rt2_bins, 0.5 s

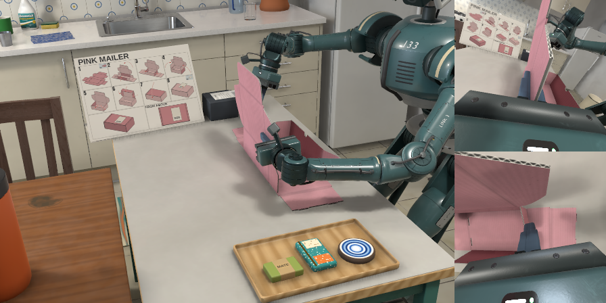R 520 -161 932, 38 12 -92, 17 -98 -5, 0. L 578 100 941, 0 -100 0, -100 0 8, 3. Base. Camera 999 1309 1515, -22 -87 -43, -96 27 -4

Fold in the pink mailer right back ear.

0 125 43 99 157 147 118 255 128 129 128 127 128 128 255 128 128 128
